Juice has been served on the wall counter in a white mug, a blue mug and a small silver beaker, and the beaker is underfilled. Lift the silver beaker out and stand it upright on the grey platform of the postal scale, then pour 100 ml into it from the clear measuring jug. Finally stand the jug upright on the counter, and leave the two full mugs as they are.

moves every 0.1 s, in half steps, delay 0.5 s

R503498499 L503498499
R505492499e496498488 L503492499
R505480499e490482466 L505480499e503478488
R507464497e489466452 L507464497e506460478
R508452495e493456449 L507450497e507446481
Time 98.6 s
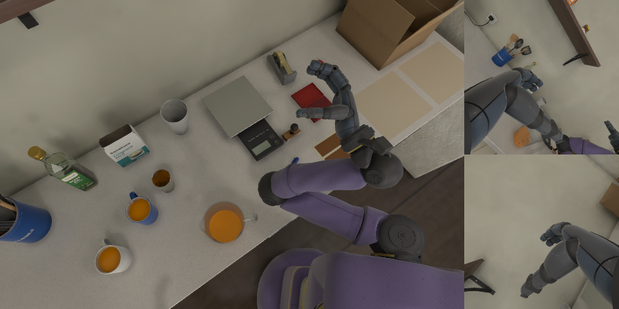C568 R536610327406486530532493595083t517489604i526592607m507592607e529680296 L475647196542490590590490457083t517511604i526408607m507408607e509716130

R507442497501500503500e496446449 L505442499e504438486
R504448500e499454455 L503448499e506444490
R500454500500500500500e501460463 L500454500e507450492
R500458500e502464469 L500458500e509454494
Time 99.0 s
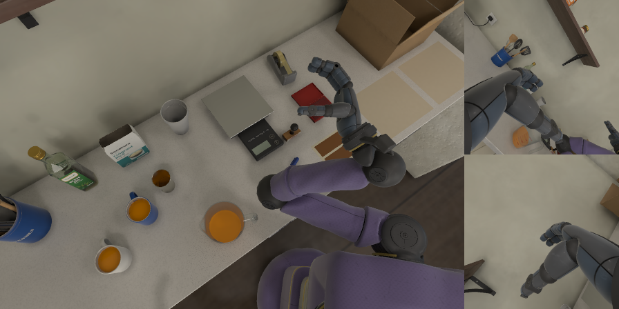C568 R536606327406486530532493595083t517489604i526592607m507592607e528674291 L475643196542490590590490457083t517511604i526408607m507408607e510711127

R502458501e503462467 L503458499e508454495
R503458499e503462467 L503460499e508454495
R501460498e503464467 L502460501e508454495
R500460500e504462463 L500462500e509454494
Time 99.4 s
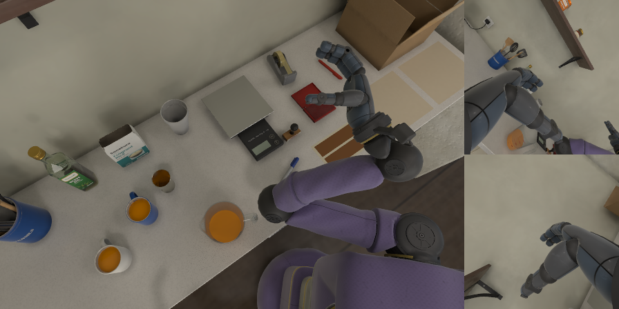C568 R537596326406485530531493595083t517489604i526592607m507592607e527665283 L475633195542490590590490457083t517511604i526408607m507408607e511702125

R499468502e505466461 L500468500e511458493
R500482500e501480463 L500482500e509474494
Re500490472
hold
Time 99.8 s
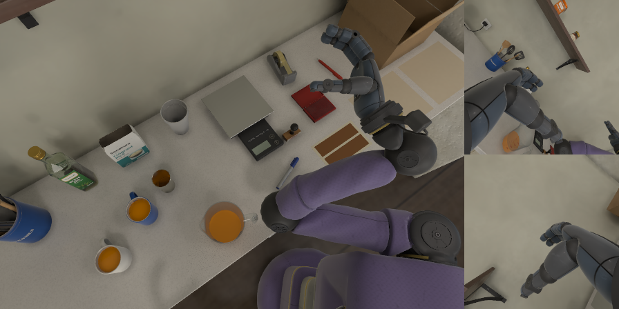C568 R537586326406486530531493595083t517489604i526592607m507592607e528654275 L475623196542490590590490457083t517511604i526408607m507408607e513689123

hold
R504496500500500500500
hold
R503496499501500498500
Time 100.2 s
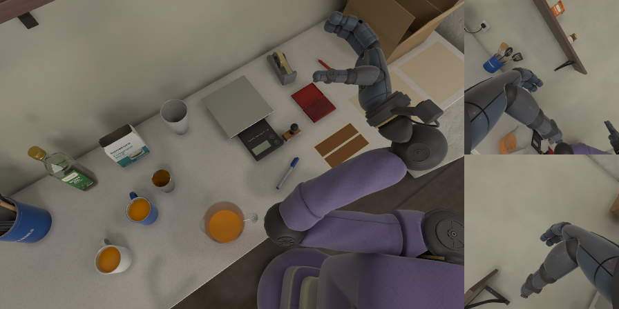C568 R536583326406486530531493595083t517489604i526592607m507592607e529648268 L475620196542490590590490457083t517511604i526408607m507408607e515684121

R498496499e501514514 L503498499
R483496501504498493500e504520528
R465498504508494486500e505530538
R441500504512492479500e512542554
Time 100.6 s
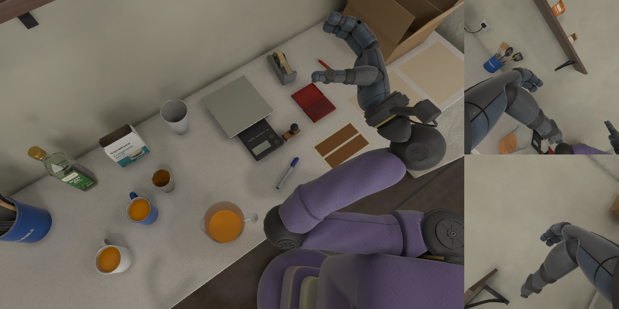C568 R536583326406486530532493595083t517489604i526592607m507592607e529648268 L475620196542490590590490457083t517511604i526408607m507408607e514683122

R421504504515488474500e520550571
R406512504517484468500e528552582
R404522505518484466500e534546583
R405530506515482467500e533540569
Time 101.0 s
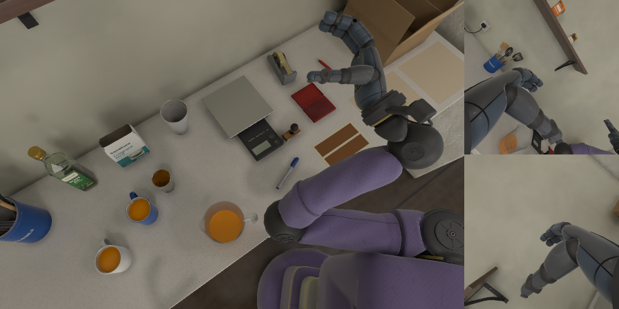C568 R531582327404490528529488595083t517489604i526592607m507592607e529651273 L475620196542490590590490457083t517511604i526408607m507408607e514684122

R406538504514482469500e527530544
R414546504511480469500e516526519
R417552502510480471500
R421558504509480470500
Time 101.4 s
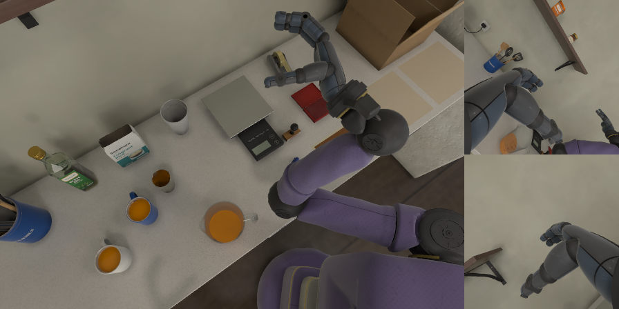C568 R512586328402509518515472595083t517489604i526592607m507592607e535661289 L475620196542490590590490457083t517511604i526408607m507408607e514684121

R427564505508480472500
R431572505505480473500
R437574504504480474500
R442578503504480474500
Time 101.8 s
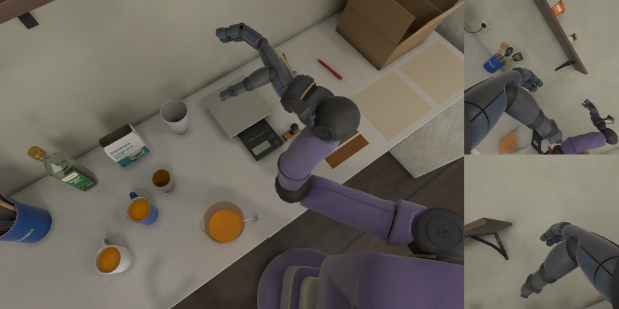C568 R492597329405531506494463593083t517489604i526592607m507592607e539667295 L475620196542490590590490457083t517511604i526408607m507408607e515684121

R447582503501482475500
R452586502500482477500
R455590501500482477500
R460592501497482477500
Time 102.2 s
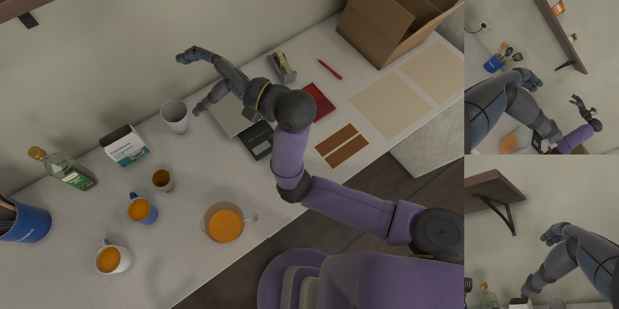C568 R477614329414550494472463588083t517489604i526592607m507592607e541671296 L475620196542490590590490457083t517511604i526408607m507408607e515684121

R463592499496482479500
R469594498495484481500
R473594495496484484500
R475598492494486482500
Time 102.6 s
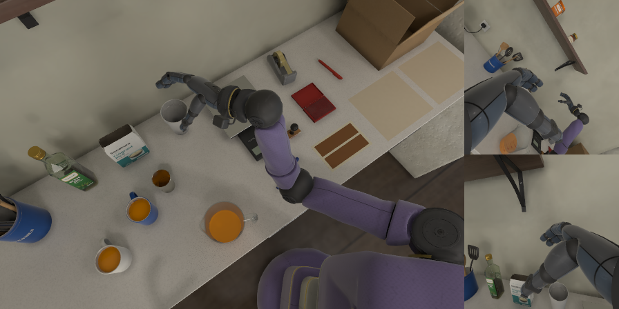C568 R466634330426565483453469583083t517489604i526592607m507592607e543675297 L475620196542490590590490457083t517511604i526408607m507408607e515684121

R477598491493488484500
R481598489493488484500
R484598488494488487500
R486596485493490489500
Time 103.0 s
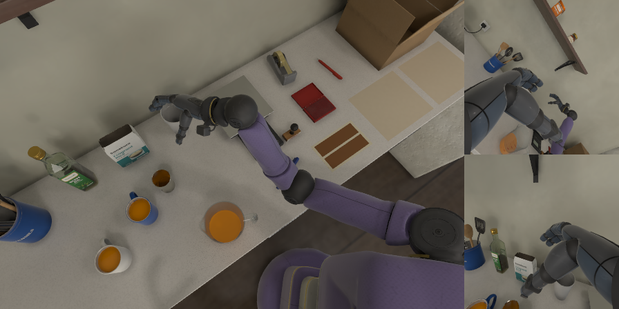C568 R459655329439574472439480577083t517489604i526592607m507592607e545680297 L475620196542490590590490457083t517511604i526408607m507408607e515684121

R488594481493492489500
R491580480495494490500
R494560482
R497538489499498497500
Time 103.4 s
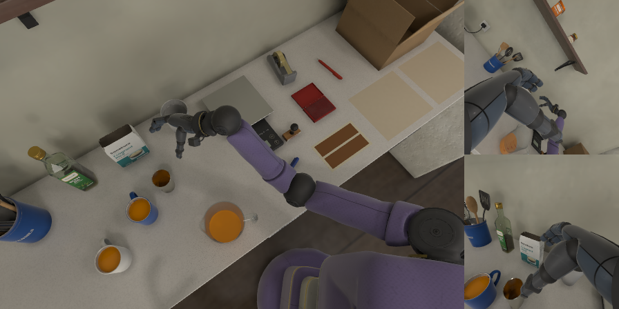C568 R454677327451579463431491572083t517489604i526592607m507592607e547684296 L475620196542490590590490457083t517511604i526408607m507408607e515684121

R499516495498500499500
hold
R503498499500500500500
hold
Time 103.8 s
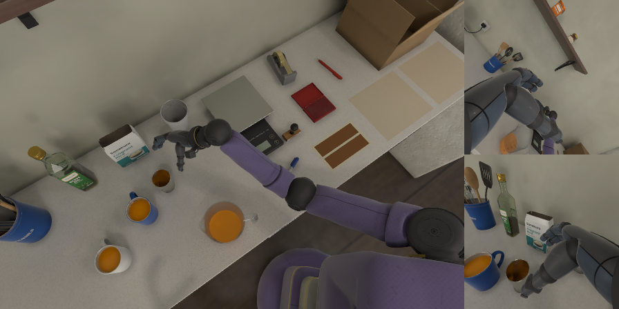C568 R452695323459580457427499569083t517489604i526592607m507592607e548688293 L475620196542490590590490457083t517511604i526408607m507408607e515684121

hold
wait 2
R504494498
R505492499
hold
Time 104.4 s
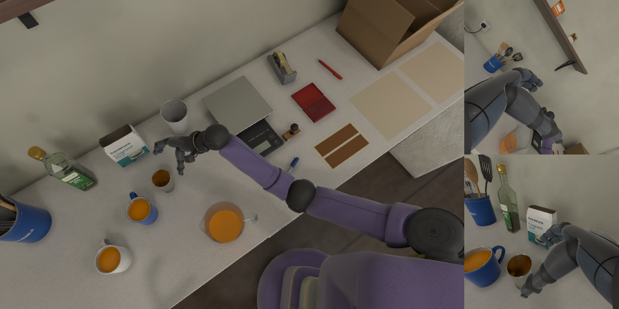C568 R451698322459580456427500568083t517489604i526592607m507592607e549688293 L475620196542490590590490457083t517511604i526408607m507408607e515684121

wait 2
R502500497t500503501i500498500m500499500
R500504496t500512503i500491501m500495501
R497518493t500505502i500496501m500498501
R493532489t500515503i500488501m500493501
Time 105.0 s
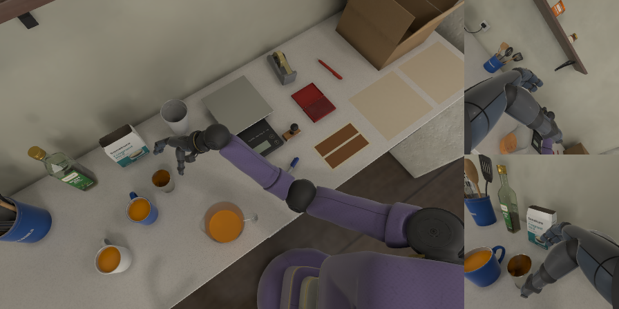C568 R452697322459580456427500568083t517489604i526592607m507592607e549689293 L475620196542490590590490457083t517511604i526408607m507408607e515684121

R487546483t500496499i500501499m500501499
R483552478e500504496
R481554474e500502500
R479550476e493496496
R479542476
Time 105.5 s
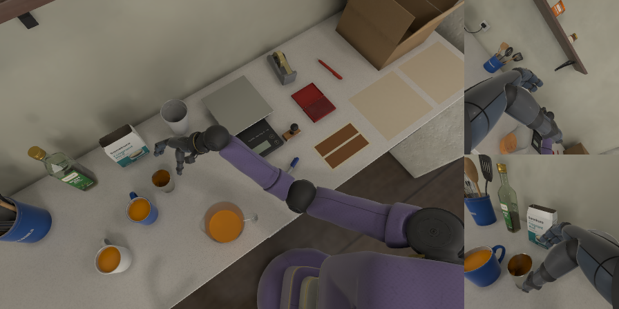C568 R451699322459580457427500568076t517496606i526587607m507588607e549689292 L475620196542490590590490457083t517511604i526408607m507408607e515683121

R483532478
R492518486
R499506495
hold
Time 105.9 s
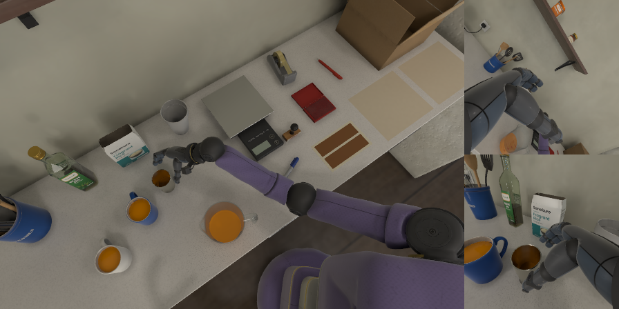C568 R447712317460580456427500568079t517493606i526588606m507588606e549691291 L475620196542490590590490457083t517511604i526408607m507408607e514684121

hold
hold
Rt500512500i500488500m500488500
hold
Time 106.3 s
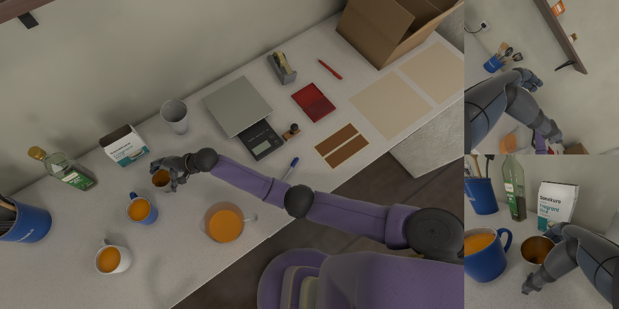C568 R443719313459580456427500568080t517492605i526588606m507588606e548690289 L475620196542490590590490457083t517511604i526408607m507408607e514684121

Rt500511500i500488500m500488500
Rt500506500i500498500m500499500
Rt500509500i500492500m500495500
Rt500505500i500495500m500495500
Rt500499500
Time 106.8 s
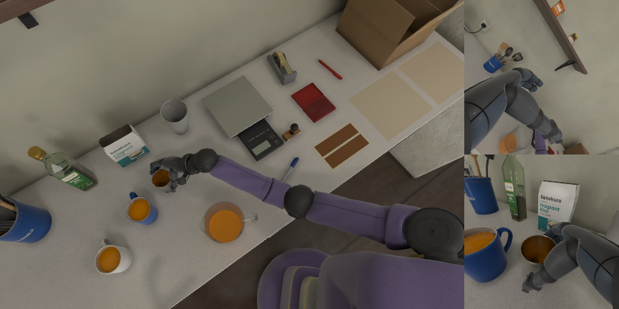C568 R443719313459580456427500568069t517498606i526583607m507583607e548690289 L475620196542490590590490457083t517511604i526408607m507408607e514684121

Rt500509499i500494499
Rt501524497i500486498m500494500
R504496498t502534493i500480495m500491499
Rt502529495i500481496m500492499
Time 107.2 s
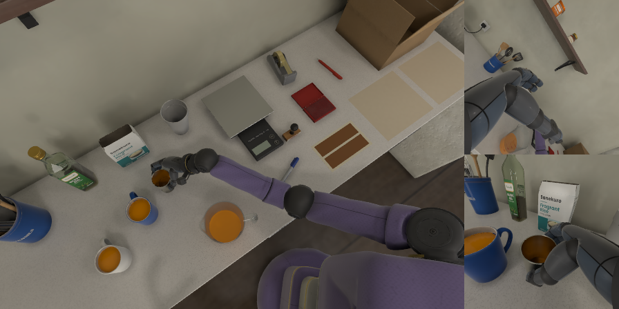C568 R443719313459580456427500568051t517508606i526574607m507574607e548690289 L475620196542490590590490457083t517511604i526408607m507408607e514684121

Rt502525495m500490498
Rt501520497i500485497m500492499
Rt501516498i500488498m500494499
Rt500512499i500491499m500495500
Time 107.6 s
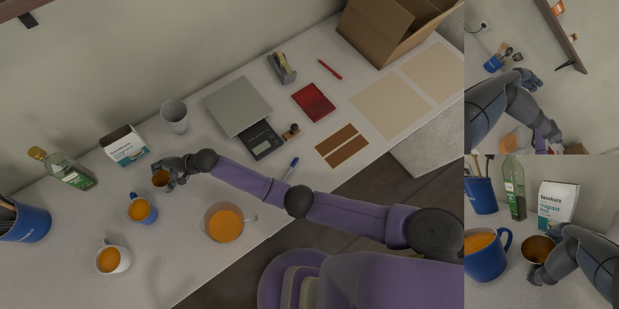C568 R443719313459580456427500568048t517510606i526573607m507573607e548690289 L475620196542490590590490457083t517511604i526408607m507408607e514684121

R503494499t500508499i500494499m500497499
R503492499t500507500m500497500
R503478499t500508499
R503458499t501512499i500492499m500496500
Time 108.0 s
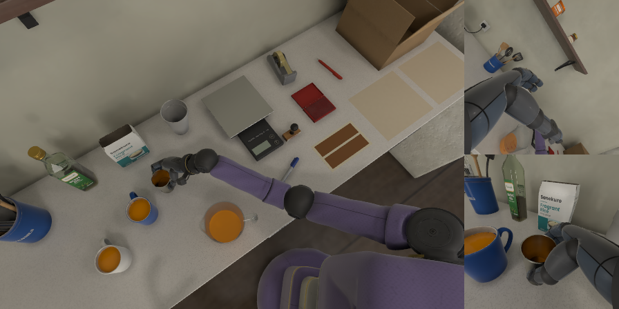C568 R443719313459580456427500568048t517509606i526573607m507573607e548690289 L475620196542490590590490457083t517511604i526408607m507408607e514684121

R505434503500502500500t501515499i500490499m500495500
R512412507i500489499e495482516
R525416524500506500500e504490524
R546442551500514500500e518506527
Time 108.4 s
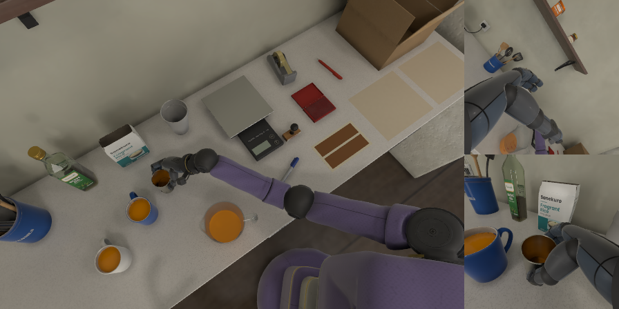C568 R443718313460580456427500568050t516508606i526573606m507573606e547690289 L475620196542490590590490457083t517511604i526408607m507408607e514684121

R562468568500518500500
R568484576499520502500
R569494579500520500500
R569498579500520500500t501513499i500491499
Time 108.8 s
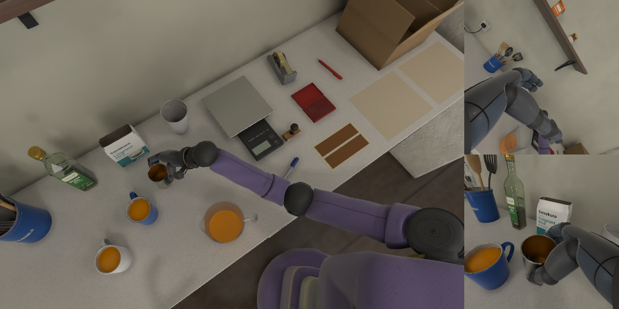C568 R445702316458580457429500570049t517509606i526573607m507573607e548688292 L475620196542490590590490457083t517511604i526408607m507408607e514684121

R567496578500520500500
R569496579500520500500
R569496579500520500500
R568498576500520500500
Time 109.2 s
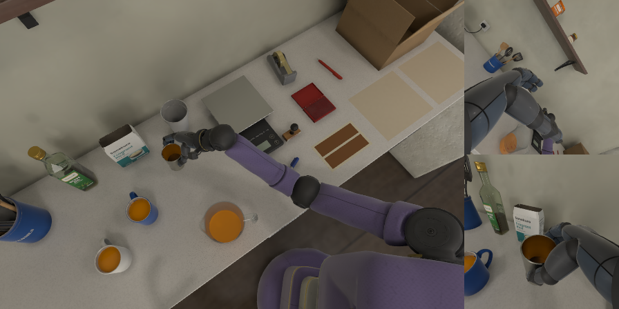C568 R459699332453580464440500580049t517509606i526573607m507573607e555693298 L475620196542490590590490457083t517511604i526408607m507408607e514684121

R568496576500520500500
R567496578500522500500
R567496578500522500500
R568496576502520501500
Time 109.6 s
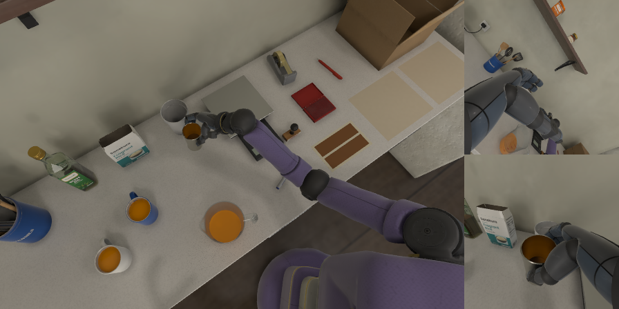C568 R473699349448580471452500588049t517509606i526573607m507573607e564696304 L475620196542490590590490457083t517511604i526408607m507408607e514684121

R568498576502520501500
R563504573500520500500
R549518555500516500500
R527534525
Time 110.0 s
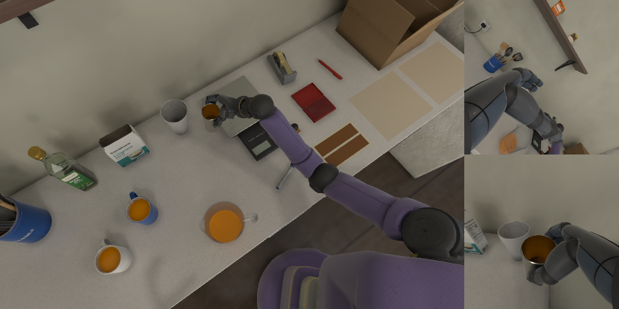C568 R487699367444580480467500594049t517509606i526573607m507573607e571697309 L475620196542490590590490457083t517511604i526408607m507408607e514684121

R507538504
R500524496
R502508497
R502500497
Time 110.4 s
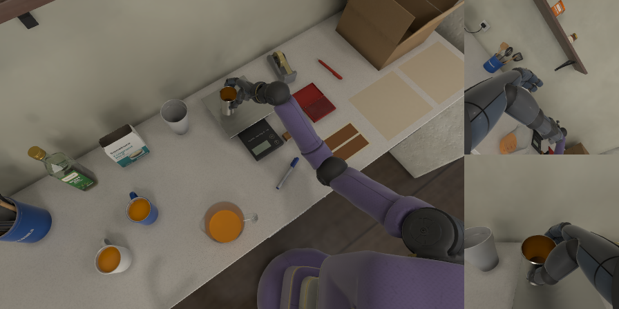C568 R500701382441580488480500598049t517509606i526573607m507573607e577697314 L475620196542490590590490457083t517511604i526408607m507408607e514684121

hold
hold
hold
hold
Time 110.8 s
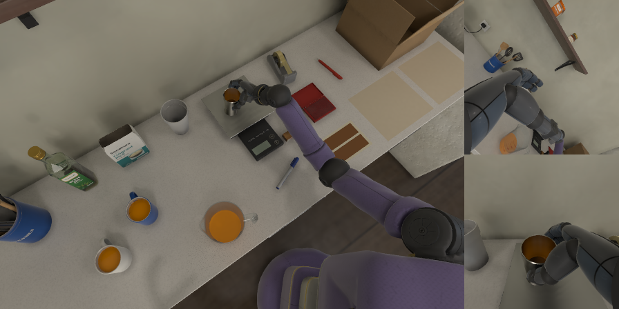C568 R501707383441580489481500598049t517509606i526573607m507573607e578699312 L475620196542490590590490457083t517511604i526408607m507408607e514684122

hold
R503498499t500506500i500495500m500498500
Rt499500500i500501500m500501500
Rt500498500i500502500m500502500
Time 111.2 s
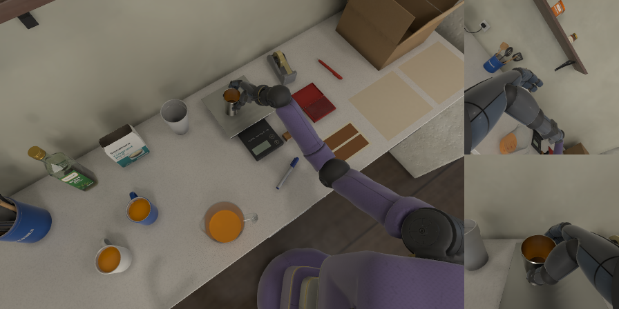C568 R501707383441580489481500598049t517509606i526573607m507573607e578699312 L475620196542490590590490457083t517511604i526408607m507408607e514684122

Rt500496500i500504500m500504500
Rt500489500i500510500m500510500
Rt500482498i500515500m500515500
Rt500487499
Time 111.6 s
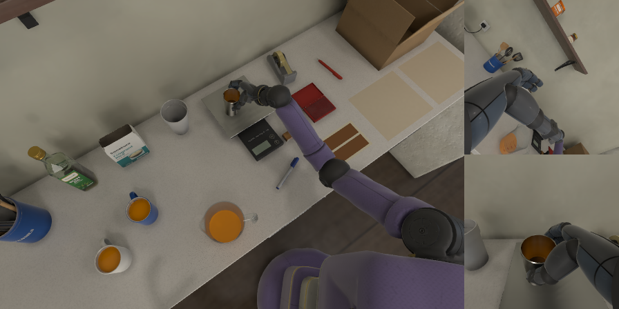C568 R501707383441580489480500598050t517508606i526573607m507573607e578699312 L475620196542490590590490457083t517511604i526408607m507408607e514684122

hold
hold
hold
hold
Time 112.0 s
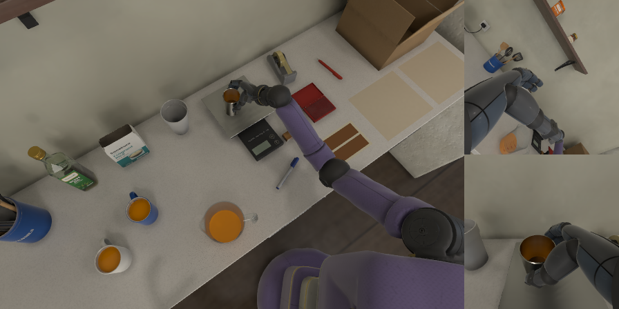C568 R501707383441580489481500598070t517497606i526583607m507583607e578699312 L475620196542490590590490457083t517511604i526408607m507408607e514684122

hold
hold
R504494498
R508488498
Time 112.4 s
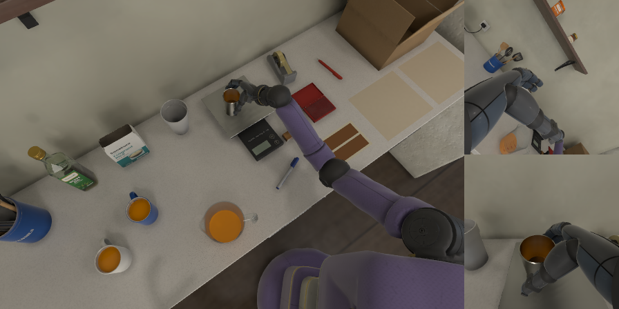C568 R501707383441580489481500598083t517491605i526590607m507590607e578699312 L475620196542490590590490457083t517511604i526408607m507408607e514684122

R514480499
R522470502
R528460503
R533454503
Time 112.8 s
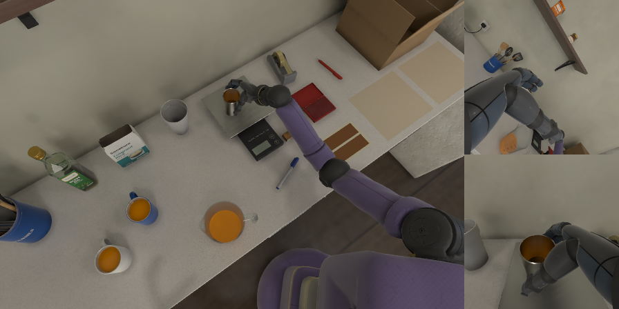C568 R501707383441580489480500598083t517491605i526590607m507590607e578699312 L475620196542490590590490457083t517511604i526408607m507408607e514684122

R535452505
R530458504
R524466503
R516478500
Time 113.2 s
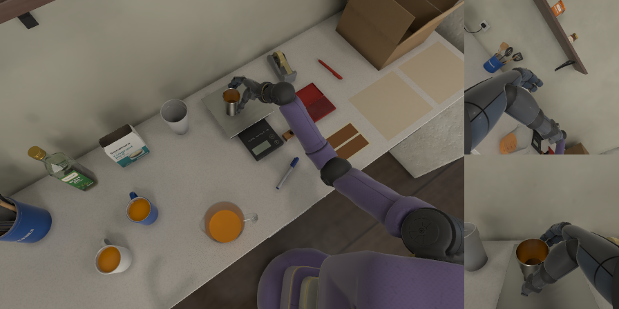C568 R505702384441580489481500598083t517491605i526590607m507590607e580698314 L475620196542490590590490457083t517511604i526408607m507408607e514684122

R510488499
hold
hold
R501496498
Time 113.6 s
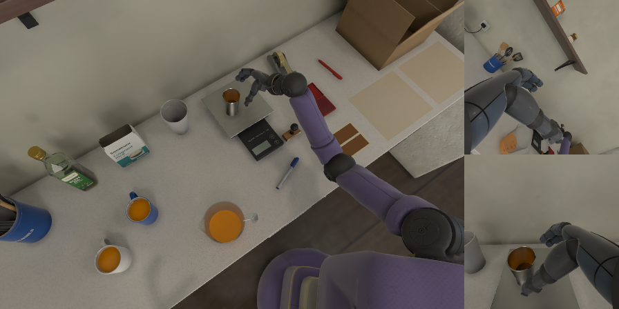C568 R511693385441580489481500598083t517491605i526590607m507590607e582697317 L475620196542490590590490457083t517511604i526408607m507408607e514684122

hold
hold
hold
hold
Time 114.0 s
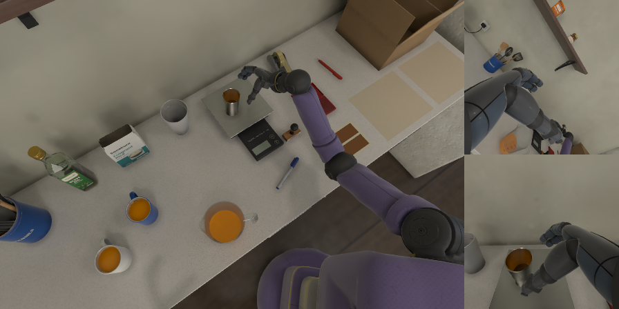C568 R512692385441580488480500598083t517491605i526590607m507590607e583696317 L475620196542490590590490457083t517511604i526408607m507408607e514684122

R502496497
hold
hold
hold
